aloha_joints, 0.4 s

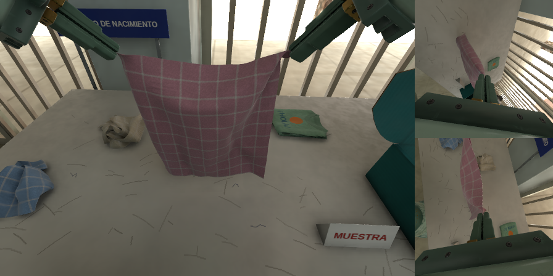R joints 149 46 -96 108 -85 82 -53, 504 -109 339, 35 46 -82, 92 0 40, 1. L joints 146 58 -94 114 140 -80 147, 501 161 337, 41 -52 -75, 75 -27 60, 2. Torso joints 188. Base. Head 3 42. Camera 220 4 426, 74 4 -67, 5 -100 0
[2.554, 1.012, -1.637, 1.986, 2.436, -1.397, 2.562, 0.01, 2.592, 0.799, -1.672, 1.893, -1.490, 1.436, -0.930, 0.01, 0.188, 0.000, 0.000, 0.000, 0.052, 0.734]

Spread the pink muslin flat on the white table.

[2.475, 0.925, -1.615, 1.836, 2.357, -1.397, 2.354, 0.00, 2.575, 0.729, -1.731, 1.766, -1.533, 1.368, -0.995, 0.00, 0.186, 0.000, 0.000, 0.000, 0.052, 0.733]
